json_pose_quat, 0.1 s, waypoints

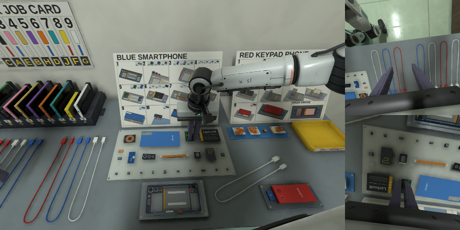R 477 -191 20, 1 0 -100, 22 98 0, 9. L 396 365 165, 0 0 -100, 20 98 0, 60. Base. Camera 147 -21 524, 66 -18 -73, -26 -97 0
{"right": {"position": [0.477, -0.191, 0.020], "rotation": [0.003, 0.111, 0.994, 0.002], "gripper": 0.009}, "left": {"position": [0.396, 0.365, 0.165], "rotation": [0.001, -0.099, -0.995, 0.001], "gripper": 0.060}, "base": [0.000, 0.000, 0.000]}

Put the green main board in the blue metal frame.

{"right": {"position": [0.476, -0.191, 0.019], "rotation": [0.001, 0.113, 0.994, 0.003], "gripper": 0.006}, "left": {"position": [0.397, 0.364, 0.165], "rotation": [0.000, -0.099, -0.995, 0.002]}, "base": [-0.001, 0.000, 0.000]}
